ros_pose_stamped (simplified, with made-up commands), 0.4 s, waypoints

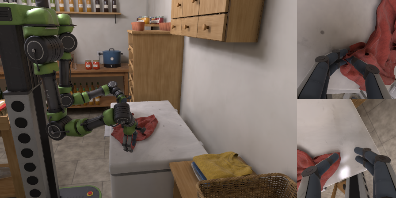R 450 -277 901, 4 7 -100, -48 -87 -8, 37, tips 0 -27 145, 12 26 147, -12 28 147. L 451 190 876, 29 -32 -90, 43 -80 42, 0, tips 0 6 145, 12 -6 147, -12 -4 146. Base. Camera 391 -1235 1484, 14 94 -32, 99 -15 1
right_pose: {position: {x: 0.4503, y: -0.2771, z: 0.9009}, orientation: {x: -0.967, y: 0.251, z: -0.012, w: 0.041}}
right_gripper: {position: 0.0370}
right_thumb: {thumb_x: 0.0000, thumb_y: -0.0269, thumb_z: 0.1454}
right_index: {index_x: 0.0115, index_y: 0.0261, index_z: 0.1471}
right_middle: {middle_x: -0.0115, middle_y: 0.0283, middle_z: 0.1469}
left_pose: {position: {x: 0.4512, y: 0.1901, z: 0.8757}, orientation: {x: 0.944, y: 0.247, z: 0.100, w: 0.196}}
left_gripper: {position: 0.0000}
left_thumb: {thumb_x: 0.0000, thumb_y: 0.0057, thumb_z: 0.1455}
left_index: {index_x: 0.0115, index_y: -0.0056, index_z: 0.1472}
left_middle: {middle_x: -0.0115, middle_y: -0.0041, middle_z: 0.1464}
base: {forward: 0.0000, left: 0.0000, turn_left: 0.000}

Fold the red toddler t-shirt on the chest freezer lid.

right_pose: {position: {x: 0.4646, y: -0.2489, z: 0.9409}, orientation: {x: -0.980, y: 0.184, z: -0.071, w: 0.032}}
right_gripper: {position: 0.0359}
right_thumb: {thumb_x: 0.0000, thumb_y: -0.0269, thumb_z: 0.1455}
right_index: {index_x: 0.0115, index_y: 0.0256, index_z: 0.1470}
right_middle: {middle_x: -0.0115, middle_y: 0.0259, middle_z: 0.1466}
left_pose: {position: {x: 0.4521, y: 0.1902, z: 0.8761}, orientation: {x: 0.944, y: 0.246, z: 0.104, w: 0.194}}
left_gripper: {position: 0.0003}
left_thumb: {thumb_x: 0.0000, thumb_y: -0.0227, thumb_z: 0.1274}
left_index: {index_x: 0.0115, index_y: 0.0180, index_z: 0.1345}
left_middle: {middle_x: -0.0115, middle_y: 0.0175, middle_z: 0.1349}
base: {forward: 0.0002, left: 0.0001, turn_left: 0.000}
